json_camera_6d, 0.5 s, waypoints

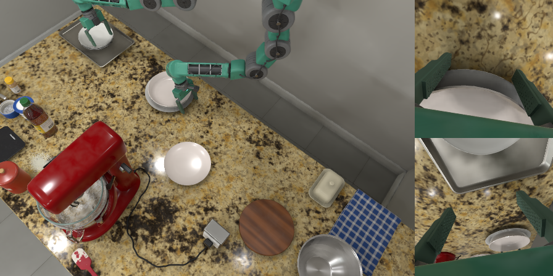R -572 -544 1701, 20 62 76, 64 -67 38, 104. L -97 -180 1674, 22 61 76, -60 70 -39, 104. Base. Camera 1439, 5 -45 -89
{"right": {"position": [-0.572, -0.544, 1.701], "rotation": [-0.741, -0.411, 0.531, 0.642, -0.666, 0.379], "gripper": 0.104}, "left": {"position": [-0.097, -0.180, 1.674], "rotation": [0.769, 0.374, -0.519, -0.601, 0.698, -0.388], "gripper": 0.104}, "base": [0.000, 0.000, 0.000]}

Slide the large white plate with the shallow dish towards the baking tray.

{"right": {"position": [-0.572, -0.544, 1.702], "rotation": [-0.740, -0.411, 0.532, 0.642, -0.666, 0.379], "gripper": 0.104}, "left": {"position": [-0.198, -0.249, 1.705], "rotation": [0.755, 0.417, -0.505, -0.627, 0.685, -0.371], "gripper": 0.104}, "base": [0.000, 0.000, 0.000]}
